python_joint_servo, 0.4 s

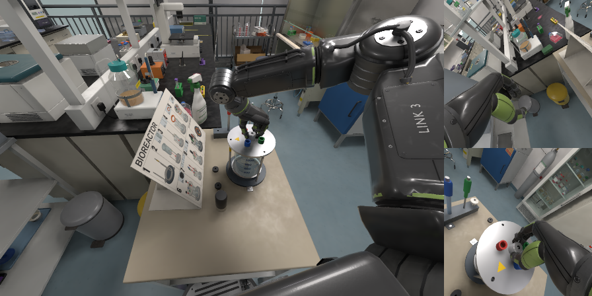R joints 118 27 -123 96 93 -103 145, 484 -229 209, -3 -3 -100, 6 -100 2, 18, tips 15 31 124, 24 64 126, 6 64 126, -10 43 56, -22 42 51. L joints 94 69 -42 102 82 -109 27, 425 386 425, 0 1 -100, -100 0 0, 32, tips 15 -23 124, 21 -71 125, 4 -70 125, -12 -71 121, -27 -72 109. Torso joints 462. Base. Head -15 46. Camera 103 -20 582, 67 -18 -72, -26 -97 0
right.servo_j([2.059, 0.469, -2.142, 1.683, 1.631, -1.789, 2.534])
right.gripper.move(0.018)
right.move_thumb(0.015, 0.031, 0.124)
right.move_index(0.024, 0.064, 0.126)
right.move_middle(0.006, 0.064, 0.126)
right.move_ring(-0.010, 0.043, 0.056)
right.move_little(-0.022, 0.042, 0.051)
left.servo_j([1.648, 1.200, -0.737, 1.788, 1.425, -1.900, 0.469])
left.gripper.move(0.032)
left.move_thumb(0.015, -0.023, 0.124)
left.move_index(0.021, -0.071, 0.125)
left.move_middle(0.004, -0.070, 0.125)
left.move_ring(-0.012, -0.071, 0.121)
left.move_little(-0.027, -0.072, 0.109)
torso.move(0.462)
base.move(0.000, 0.000, 0.000)
head.move(-0.260, 0.803)

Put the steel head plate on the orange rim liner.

right.servo_j([2.053, 0.469, -2.142, 1.683, 1.627, -1.787, 2.539])
right.gripper.move(0.003)
right.move_thumb(0.019, 0.066, 0.106)
right.move_index(0.021, 0.044, 0.118)
right.move_middle(0.005, 0.045, 0.116)
right.move_little(-0.021, 0.041, 0.052)
left.servo_j([1.647, 1.202, -0.736, 1.790, 1.426, -1.899, 0.469])
left.move_thumb(0.016, -0.024, 0.124)
left.move_little(-0.027, -0.073, 0.109)
head.move(-0.257, 0.803)
